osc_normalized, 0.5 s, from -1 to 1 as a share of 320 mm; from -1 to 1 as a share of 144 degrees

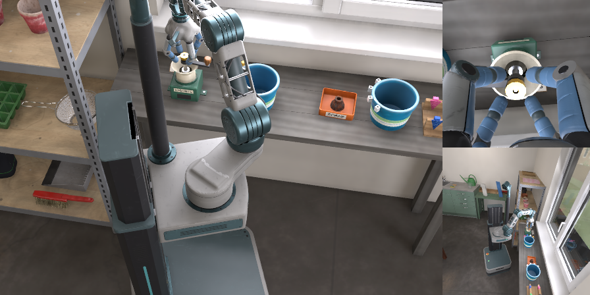R 66 513 177, 0 0 -100, -32 95 0, 46, tips 0 -33 157, 32 0 157, 0 32 158, -32 0 158. Base. Camera -66 -921 1494, 11 61 -79, 98 -19 -1

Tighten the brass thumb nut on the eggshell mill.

[0.001, 0.000, 0.001, 0.001, -0.001, 0.431, 0.43, 0.000, 0.000, 0.000, 0.000, 0.000, 0.000, 0.000, 0.000, 0.000, 0.000, 0.000, 0.000, 0.000, 0.000, 0.000]
